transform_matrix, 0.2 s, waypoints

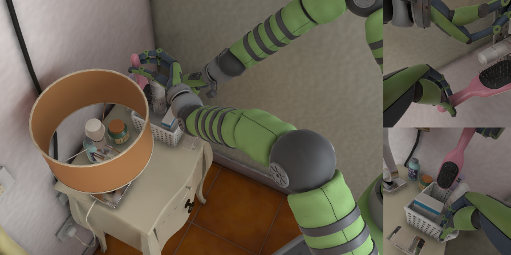R 705 -243 89, 0 10 -99, 100 5 1, 5, tips 15 29 147, 24 49 144, 6 49 144. L 823 -173 294, 100 2 -7, -2 100 -2, 23, tips 15 -23 148, 23 -62 144, 6 -62 144. Camera 344 423 1161, 25 -47 -84, -89 -46 -1
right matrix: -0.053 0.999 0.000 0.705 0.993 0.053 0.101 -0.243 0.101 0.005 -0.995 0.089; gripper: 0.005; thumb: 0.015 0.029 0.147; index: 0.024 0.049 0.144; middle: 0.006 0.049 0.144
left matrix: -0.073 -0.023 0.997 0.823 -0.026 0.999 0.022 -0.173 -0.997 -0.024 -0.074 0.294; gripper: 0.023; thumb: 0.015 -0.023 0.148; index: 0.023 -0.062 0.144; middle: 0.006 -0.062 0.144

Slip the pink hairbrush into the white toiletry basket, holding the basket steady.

right matrix: -0.055 0.998 -0.002 0.705 0.993 0.055 0.101 -0.243 0.101 0.004 -0.995 0.089; gripper: 0.000; thumb: 0.015 0.038 0.146; index: 0.022 0.042 0.141; middle: 0.006 0.048 0.143
left matrix: -0.058 -0.063 0.996 0.824 -0.030 0.998 0.061 -0.173 -0.998 -0.026 -0.060 0.267; gripper: 0.009; thumb: 0.018 -0.058 0.144; index: 0.020 -0.040 0.136; middle: 0.005 -0.048 0.139
